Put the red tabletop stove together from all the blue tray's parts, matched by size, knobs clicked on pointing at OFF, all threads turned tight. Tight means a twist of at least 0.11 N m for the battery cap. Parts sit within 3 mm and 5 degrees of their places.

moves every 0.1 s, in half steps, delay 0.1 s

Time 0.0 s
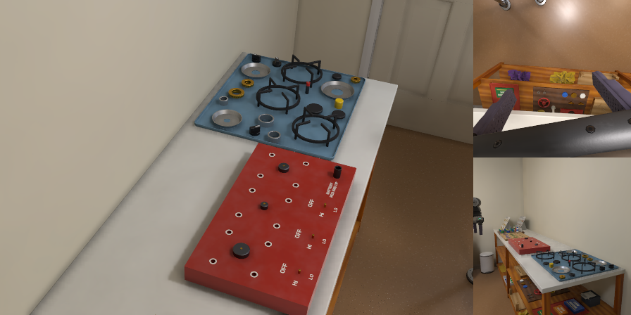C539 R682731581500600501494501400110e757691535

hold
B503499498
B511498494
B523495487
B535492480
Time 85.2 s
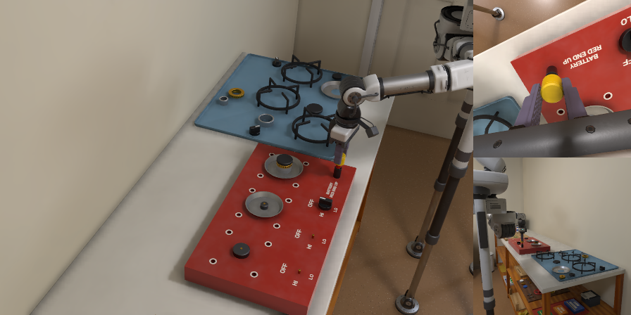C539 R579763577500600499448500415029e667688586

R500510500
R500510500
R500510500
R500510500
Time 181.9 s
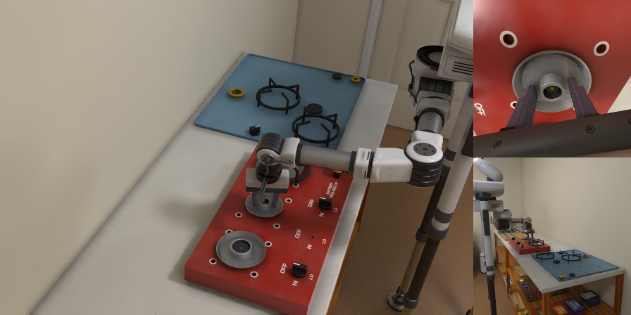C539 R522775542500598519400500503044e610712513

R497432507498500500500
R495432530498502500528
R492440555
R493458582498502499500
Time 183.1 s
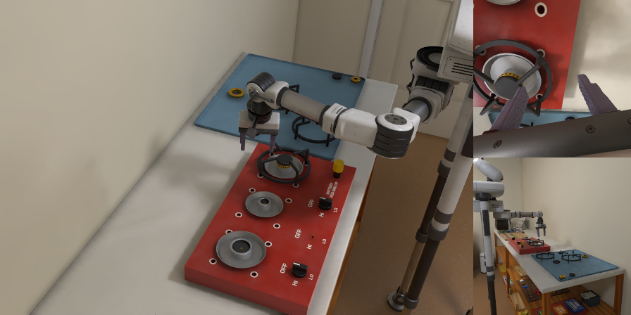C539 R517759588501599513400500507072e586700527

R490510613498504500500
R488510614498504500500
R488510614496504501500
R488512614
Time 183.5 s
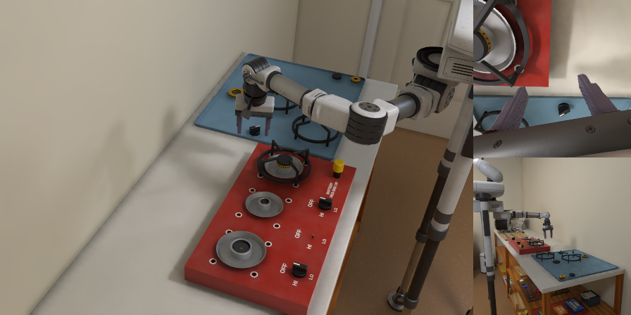C539 R514761611501599511401500510072e573699540

R488510614496502501500
R488510614496504501500
R490510615496504501500
R490510615498504500500e452512593
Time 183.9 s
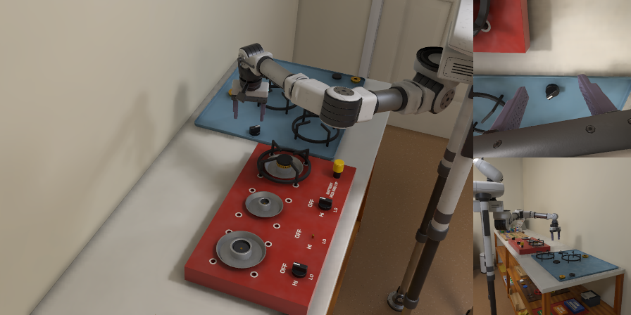C539 R511763634501600508401500512072e561698558

R488510616498504500500
R488510614496504501500
R488510614
R490510613497502503500
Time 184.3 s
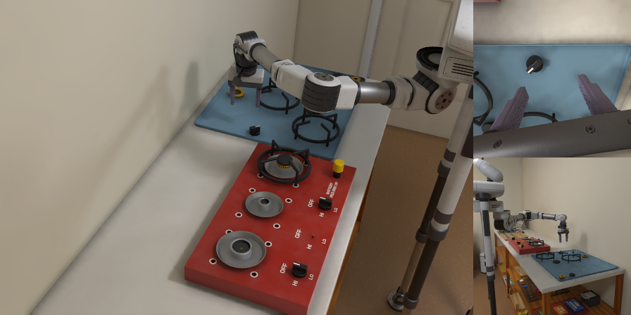C539 R509765657502600505401501515072e553701579

R488512616497504503500
R488514616
R488516614498504500500
R489522611
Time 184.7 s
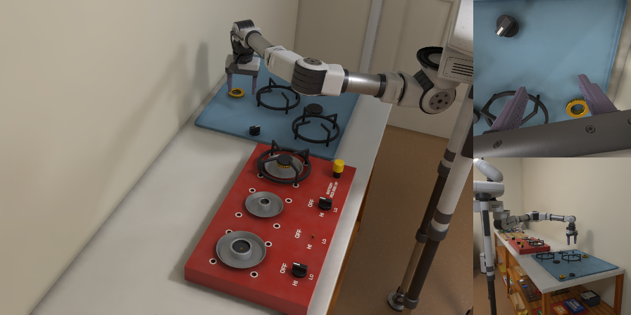C539 R506768680501600503401500517072e550703603

R489528611497502503500
R489538603497502503500
R491548591
R491554566500502502500
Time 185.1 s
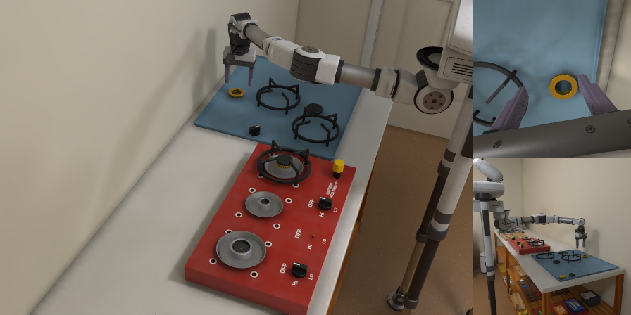C539 R504774701501600500402501519072e555710629

R495548538500502502500
R495532514
R497516503
R498504500
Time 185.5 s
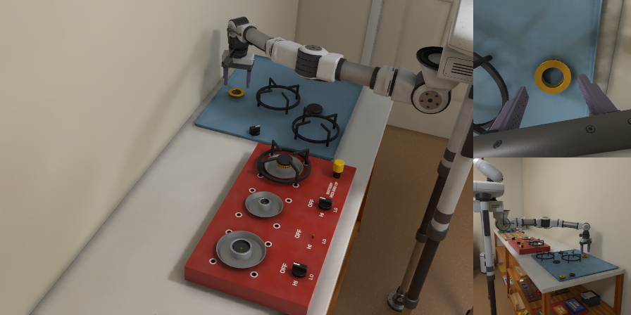C539 R503782708500600500402500520072e558715637

hold
hold
R500520500
R500540500
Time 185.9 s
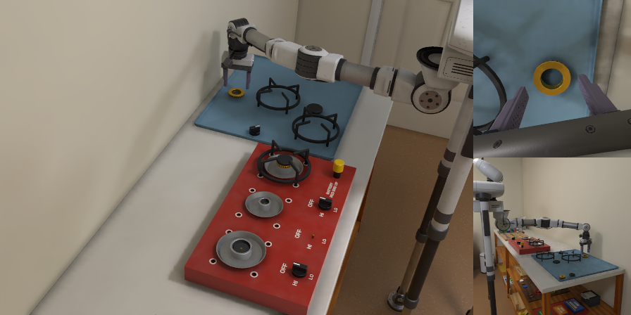C539 R503782708500600501402500520072e558715637

R500546500
R500534498
R500518498
hold
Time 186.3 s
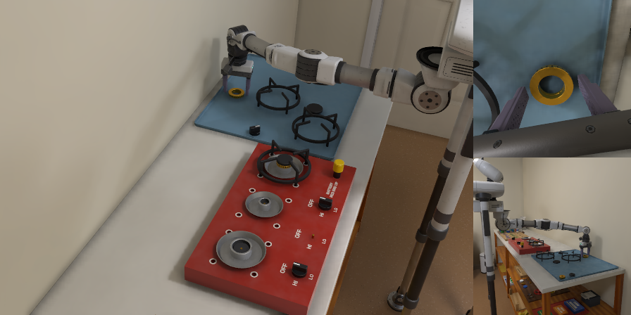C539 R503790708500600501402500520072e559719638

hold
R500500500498500500482
hold
hold
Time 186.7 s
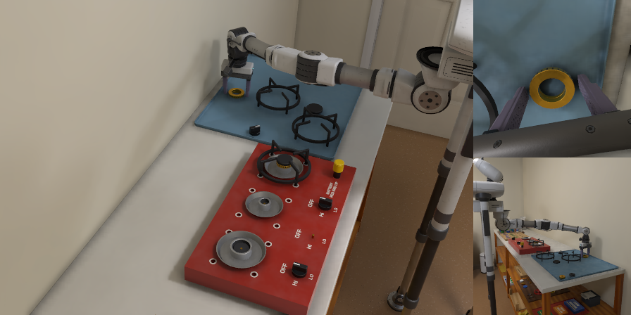C539 R503791708500600500402500520072e559719638

hold
hold
hold
R500496500
R500480498
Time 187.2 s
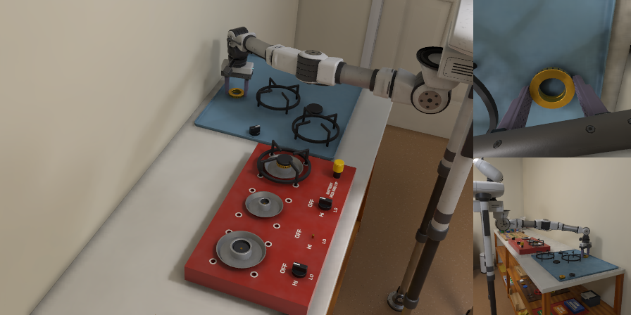C539 R503791708500600500402500520059e559719638

R500462492
R501454469
R500456440
R499462410
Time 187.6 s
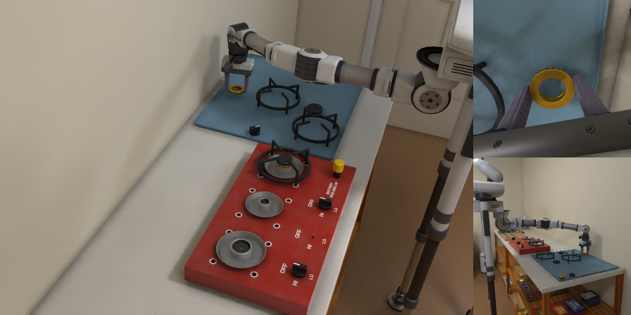C539 R503784704499600500402499520059e555714629

R499466391
R501472383
R501476381
R500482379
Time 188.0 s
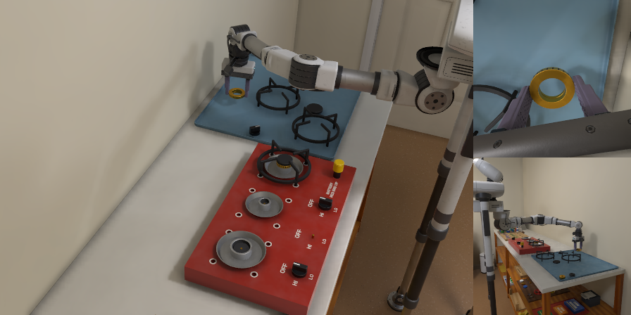C539 R504778683499600500402499520059e550707604

R500484379
R500484379e510490387
R498484379
R498486379
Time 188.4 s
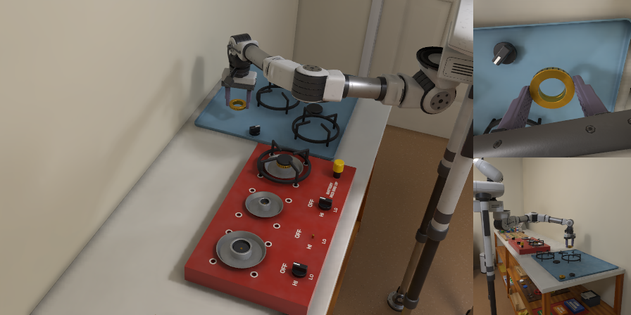C539 R504775659499600500402499520059e552704580

R501484381
R501484381
R501484381
R501486381
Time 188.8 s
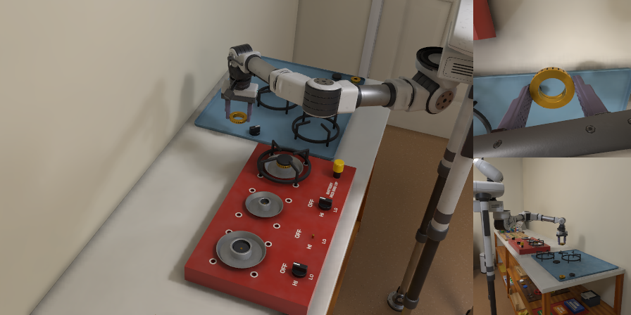C539 R504772635500600500402500520059e559701561

R501486381
R498486379
R498484379
R499484381
